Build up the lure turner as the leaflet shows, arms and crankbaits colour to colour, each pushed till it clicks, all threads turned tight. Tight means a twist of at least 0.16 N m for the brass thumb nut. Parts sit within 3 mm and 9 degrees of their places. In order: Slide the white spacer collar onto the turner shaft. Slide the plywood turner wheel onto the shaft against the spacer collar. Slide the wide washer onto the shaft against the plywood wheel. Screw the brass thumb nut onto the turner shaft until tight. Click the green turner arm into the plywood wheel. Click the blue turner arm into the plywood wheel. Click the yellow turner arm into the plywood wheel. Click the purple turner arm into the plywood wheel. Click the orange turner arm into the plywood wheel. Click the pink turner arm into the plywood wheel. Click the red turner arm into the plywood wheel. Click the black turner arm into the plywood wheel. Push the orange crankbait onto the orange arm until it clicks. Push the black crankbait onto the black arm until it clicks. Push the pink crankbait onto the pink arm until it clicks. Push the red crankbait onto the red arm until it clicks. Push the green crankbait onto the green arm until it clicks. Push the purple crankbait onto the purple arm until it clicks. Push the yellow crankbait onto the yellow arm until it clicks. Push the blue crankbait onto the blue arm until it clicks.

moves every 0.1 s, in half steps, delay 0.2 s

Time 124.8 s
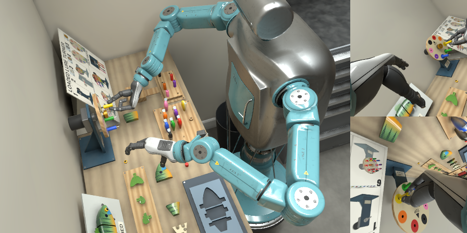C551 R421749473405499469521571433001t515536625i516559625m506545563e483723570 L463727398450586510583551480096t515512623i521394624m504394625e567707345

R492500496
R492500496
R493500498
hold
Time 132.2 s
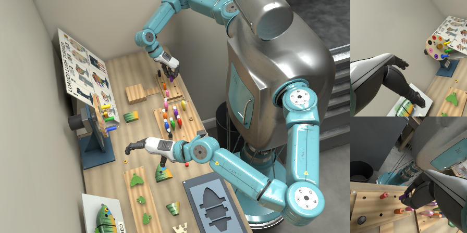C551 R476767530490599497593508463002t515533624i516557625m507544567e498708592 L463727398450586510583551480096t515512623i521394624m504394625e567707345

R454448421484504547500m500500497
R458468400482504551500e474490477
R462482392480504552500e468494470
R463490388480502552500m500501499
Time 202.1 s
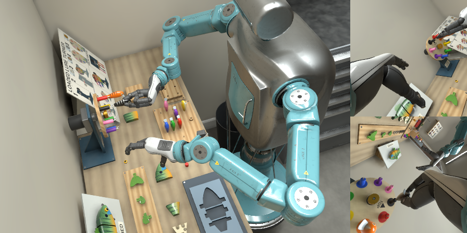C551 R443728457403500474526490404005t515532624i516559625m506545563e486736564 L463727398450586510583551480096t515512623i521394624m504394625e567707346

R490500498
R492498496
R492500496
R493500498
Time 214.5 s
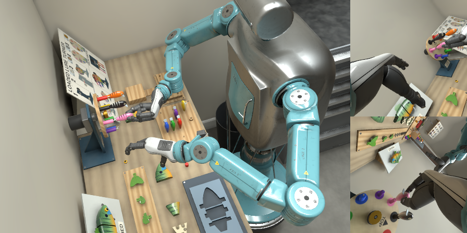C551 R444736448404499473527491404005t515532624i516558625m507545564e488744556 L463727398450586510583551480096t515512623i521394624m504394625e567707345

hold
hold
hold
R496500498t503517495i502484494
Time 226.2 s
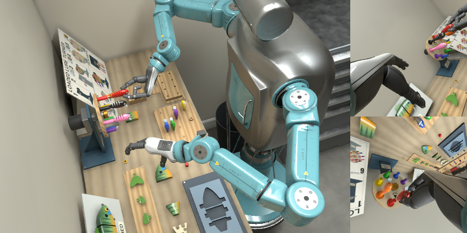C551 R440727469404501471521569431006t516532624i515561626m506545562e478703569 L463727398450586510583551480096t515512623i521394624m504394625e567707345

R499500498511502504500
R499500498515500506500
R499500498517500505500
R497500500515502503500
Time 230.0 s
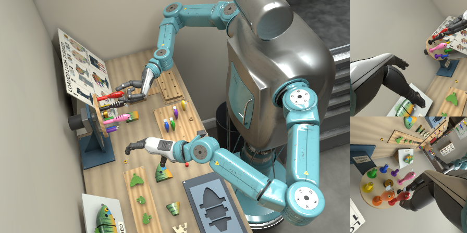C551 R435729468405490470529511405016t515525624i515569626m506544570e490731576 L463727398450586510583551480096t515512623i521394624m504394625e567707345

R498500501496500501500m500500502
R499500498m500500502
Rm500500502
hold
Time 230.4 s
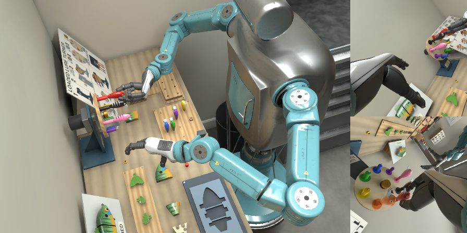C551 R435729469405488471530500404016t515525624i515569626m507543573e493736575 L463727398450586510583551480096t515512623i521394624m504394625e567707345

hold
R500500500503500500500t500505500i500494500
R501500502506500501500
Rt500505500i501493500
R500498500t500504500i501493500
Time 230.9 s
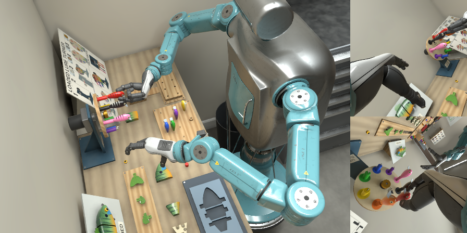C551 R435729468405488471530501404012t515527624i515566626m507543574e492735575 L463727398450586510583551480096t515512623i521394624m504394625e567707345

R500496500499500493500t500504500i501493500
R499492498497500487500t500500499i500497499
R497490500497500484500t501512496i502487495m500500499
R497492500497500484500t502524491i504477490m500500497
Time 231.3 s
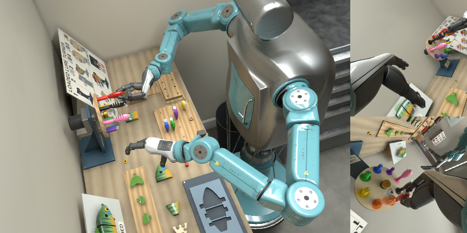C551 R436729469405491470530501404006t515530625i516560626m507543574e491732576 L463727398450586510583551480096t515512623i521394624m504394625e567707345

R494496499t504532486i506471485
R492498499499500496500m500500497
R487498497t504531487i506471485m500500497
R485500497m500500497
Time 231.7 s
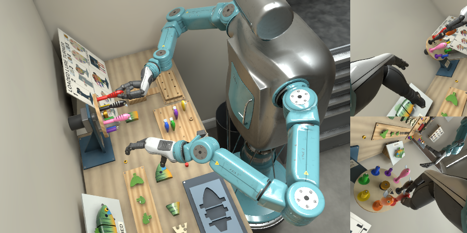C551 R435728468404499470530497405003t515532624i516558625m507543572e490730576 L463727398450586510583551480096t515512623i521394624m504394625e567707345

R480502498t504530487m500500497
R479502499
R479502499m500500497
hold
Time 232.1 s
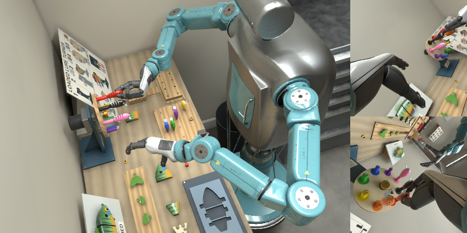C551 R434727468405499470530497405003t515533624i516558625m507544568e489729575 L464727398449586510583552480096t515512623i521394624m504394625e567707346

Ri506470485m500500497
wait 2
R477502498t504534484i507466481m500501498
R475502497
Rt505535483i507465480
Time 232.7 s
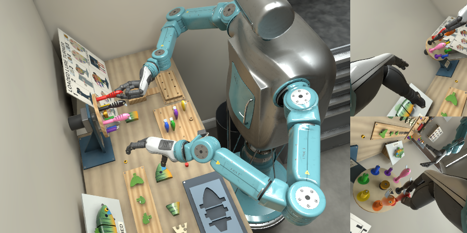C551 R434727468405499470530496405003t515533624i516558625m507544564e489729575 L464727398449586510583552480096t515512623i521394624m504394625e567707345

R474504500
hold
hold
R490504500t502519493i503481492
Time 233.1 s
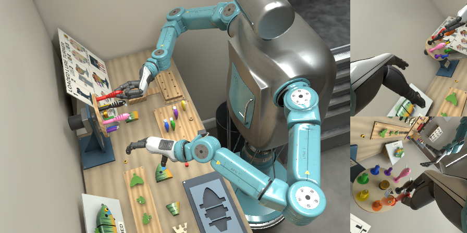C551 R434727468405499469531496405003t515533623i516559625m507545563e489729575 L464727398449586510583552480096t515512623i521394624m504394625e567707345

R504504502t500499500i500499500
R508504501i500501500
R510502502t500499500i500501500
R511500504t500499500i500501500
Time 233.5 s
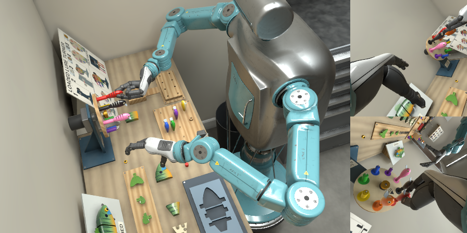C551 R435728468404499470530497405007t514531624i516560626m507545563e490730576 L463727398450586510583551480096t515512623i521394624m504394625e567707345

R512498506t500498500i500502500
R521500506t501492500i500509499m500499504
R533500509503498500500i500509500e508490517
R544500513507494499500t501495501m499499508e507474525
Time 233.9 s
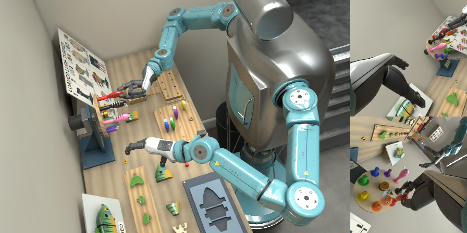C551 R438728469404499470530497405011t514528624i516564625m507544564e491730577 L463727398450586510583551480096t515512623i521394624m504394625e567707345

R548498518516488500500m499499507
R545498518527480499500m500500506
R541498516536472497500m500500502
R535498515539470497500m500501502
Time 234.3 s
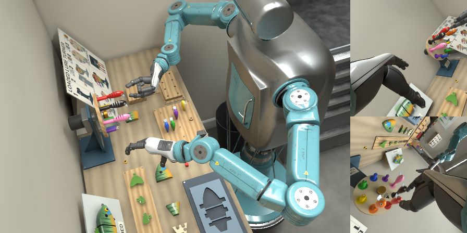C551 R447728472407503463537507408019t515523625i516571626m506543572e492721583 L463727398450586510583551480096t515512623i521394624m504394625e567707345

R531496513539470497500e501410517
R527498511540472496500e499416508
R526500510540472496500i499500500e497418500
R523502507542472497500
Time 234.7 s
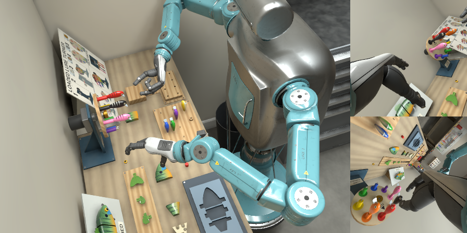C551 R455728474417518447556531423019t515523625i516571626m506544574e492702588 L463727398450586510583551480096t515512623i521394624m504394625e567707345

R524506504547472498500
R523512500550474498500
R522516495551476500500
R518522493552476501500
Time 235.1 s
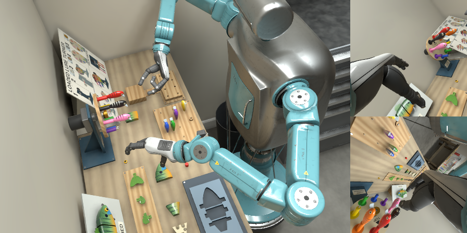C551 R460730475428537441569551448019t515523625i515571626m506544574e490688584 L463727398450586510583551480096t515512623i521394624m504394625e567707345

R515524490554478500500
R514524489554478500500
R514526489551476500500e469458414
R512528490550474498500e474462411
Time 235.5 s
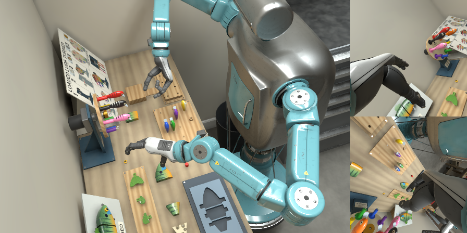C551 R464736474438558448574565483019t515523625i515571626m506544574e482679569 L463727398450586510583551480096t515512623i521394624m504394625e567707345

R512528490549474497500
R513528487549472494500
R513530487546472491500
R513530487545470489500
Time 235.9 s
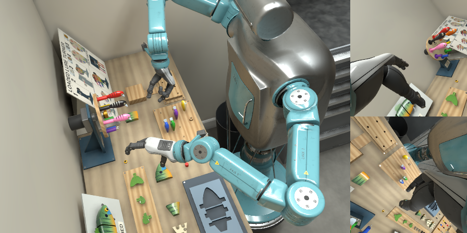C551 R467742472448576461576562521019t515523625i515571626m506544574e477673551 L463727398450586510583551480096t515512623i521394624m504394625e567707345

R514532489543466486500
R513532487539464484500
R513534487536462481500e497522420
R511534488533462481500e501524422
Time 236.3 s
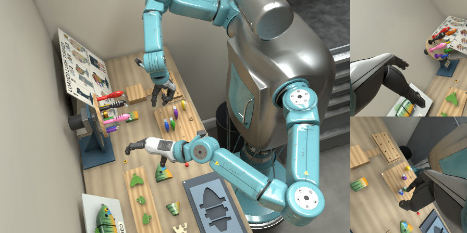C551 R470749470465590476571542556019t515523625i515571626m506544574e474676532 L463727398450586510583551480096t515512623i521394624m504394625e567707345

R512532490529462479500e503528431
R514532491524464478500
R515536493521468481500
R515538496517472483500
